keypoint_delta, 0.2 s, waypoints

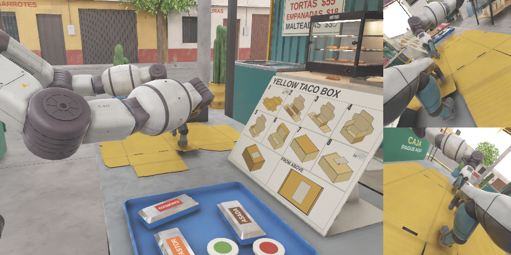R -52 359 1059, -5 98 19, -34 -20 92, 33, tips 23 21 139, 23 95 140, 8 54 93. L -130 365 1277, 4 99 -11, -34 11 93, 34, tips 24 -21 138, 24 -96 140, 9 -54 93. Base. Camera 374, 0 28 96, 100 0 0

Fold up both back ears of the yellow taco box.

R501508500500500498497497506t500497502i500500500m500500500 L504505491498501504501499496t500500500i500501500m500500500 B500500500
